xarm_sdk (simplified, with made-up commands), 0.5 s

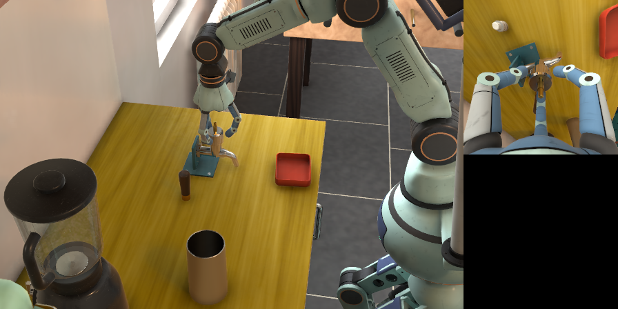R 492 14 1013, -1 0 -100, -70 71 1, 48, tips 0 -32 146, 27 16 146, -27 16 146. Base. Camera 170 1170 1906, 18 -76 -63, -97 -22 -1
arm.set_servo_cartesian([492.0, 13.9, 1013.4, 179.6, -0.7, -135.4])
arm.set_gripper_position(285)
arm.move_thumb(0.0, -32.3, 146.0)
arm.move_index(27.4, 15.9, 146.1)
arm.move_middle(-26.9, 16.2, 146.2)
base.move(0.0, 0.0, 0.0)

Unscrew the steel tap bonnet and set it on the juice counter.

arm.set_servo_cartesian([492.1, 14.0, 1012.3, 180.4, -0.6, -195.4])
arm.set_gripper_position(291)
arm.move_thumb(0.0, -32.7, 146.0)
arm.move_index(27.9, 16.5, 145.9)
arm.move_middle(-27.3, 16.4, 146.0)
base.move(-0.2, 0.0, 0.0)
